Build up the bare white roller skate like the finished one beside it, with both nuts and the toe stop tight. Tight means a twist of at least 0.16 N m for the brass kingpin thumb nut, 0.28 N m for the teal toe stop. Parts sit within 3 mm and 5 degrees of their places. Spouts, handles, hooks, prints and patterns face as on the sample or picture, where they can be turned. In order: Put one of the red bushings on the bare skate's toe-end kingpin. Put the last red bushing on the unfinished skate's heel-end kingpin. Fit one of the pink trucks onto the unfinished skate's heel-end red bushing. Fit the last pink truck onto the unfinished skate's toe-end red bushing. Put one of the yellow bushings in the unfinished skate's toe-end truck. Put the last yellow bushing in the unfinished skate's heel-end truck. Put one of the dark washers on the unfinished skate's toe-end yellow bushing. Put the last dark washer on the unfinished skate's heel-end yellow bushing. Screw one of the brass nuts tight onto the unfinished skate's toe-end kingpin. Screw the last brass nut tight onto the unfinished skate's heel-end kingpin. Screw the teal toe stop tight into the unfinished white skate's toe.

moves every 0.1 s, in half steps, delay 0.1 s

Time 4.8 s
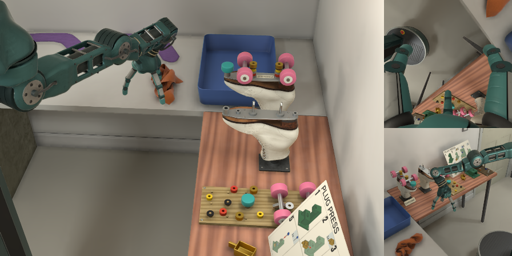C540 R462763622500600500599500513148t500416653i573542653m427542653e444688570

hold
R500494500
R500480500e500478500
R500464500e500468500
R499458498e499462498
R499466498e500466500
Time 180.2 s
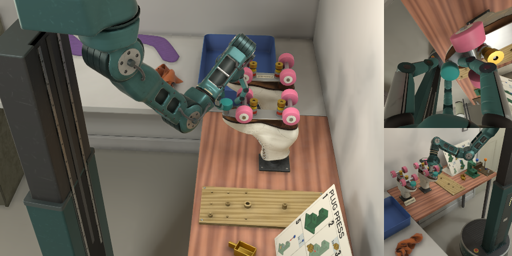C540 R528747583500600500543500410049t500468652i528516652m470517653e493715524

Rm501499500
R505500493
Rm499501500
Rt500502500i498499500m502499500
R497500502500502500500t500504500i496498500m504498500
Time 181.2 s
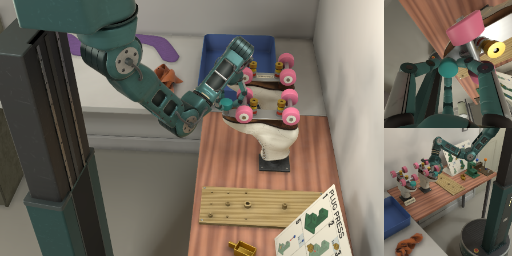C540 R528748581500600500539500408039t500472652i525514652m476514652e492716522

R500502500499582498500t500508497i488493496m510494496
R503502500499596498500t500514494i481489492m517490492
R503500500500592500500t500516493i480488490m519489490
R502500499502574499500t500515494i481489491
R500500500502546499500m518489491
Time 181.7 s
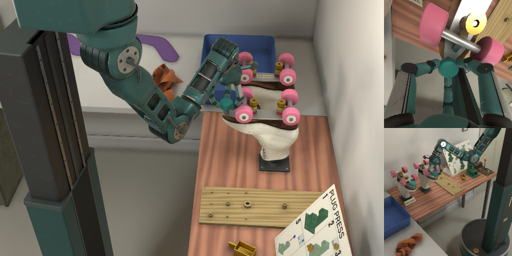C540 R528748581500600499473499404035t500474652i523513652m478512652e485720520

hold
hold
hold
hold
R500498497t500511496i486492494m514492494
R500496497t500504499i495497498m505497498
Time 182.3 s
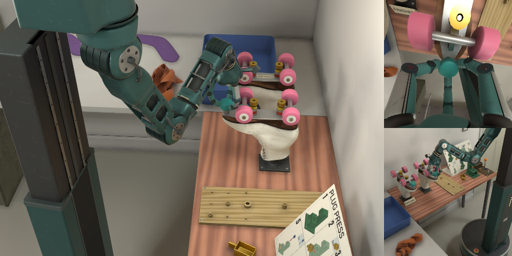C540 R528748581500600500457500410035t500474652i523513652m479512651e483720520

R500486497t500499500i501500500m499500500
R500470497t500499500m499501500
R502446499500498500500t500499499i501501500m498501500
R500428500500490500500t500498500i502501500m498501500
R500426500500482500500t500495500i504502500m495503500
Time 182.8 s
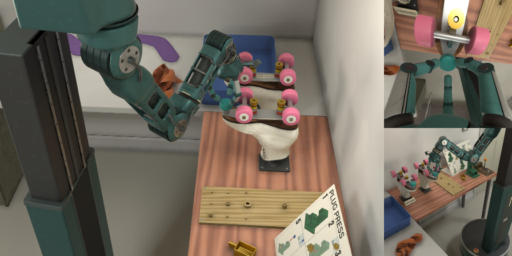C540 R528738581500600500458500409039t500472652i525514652m477514652e486718523

R500434500500478500500m495503500
R501450502500480500500t500497500i503502500
R500464500498486501500
R499478498498492501500t500499500
R499488498500496500500
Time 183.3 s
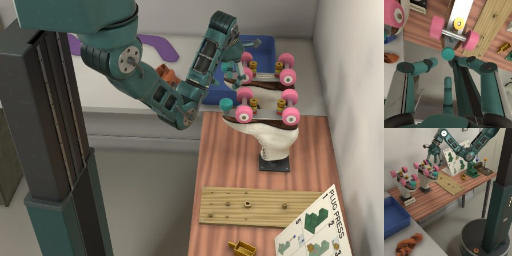C540 R528726581500600500472500404049t500467652i529517652m472516652e492714528

hold
R500498500500498500500
hold
hold
hold
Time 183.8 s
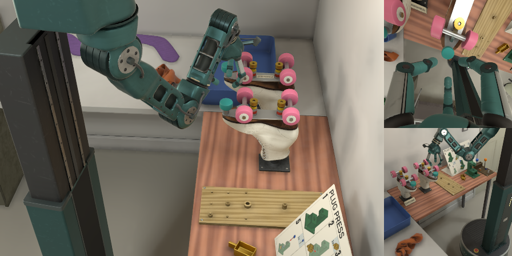C540 R528725581500600500473500404049t500467652i529517652m472516652e492713528

hold
R500500500
hold
hold
hold
